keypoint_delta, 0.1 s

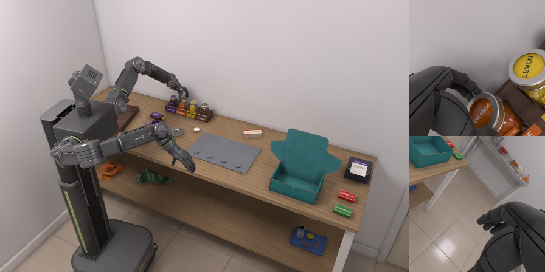R -115 1037 1200, 0 100 0, 94 0 -34, 81, tips 13 -10 103, 18 89 104, 3 90 105, -11 90 102, -24 88 86. L -170 1237 2134, -1 100 0, -58 -1 -81, 48, tips 14 -9 105, 20 -70 106, 5 -70 106, -8 -34 49, -18 -34 44. Base. Camera 1348, -1 59 81, 100 2 0

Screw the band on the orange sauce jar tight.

R500500500499500500499499500 L499501501496501529508500473t497492499i500505499m500505500r500500500l500500500 B500500500
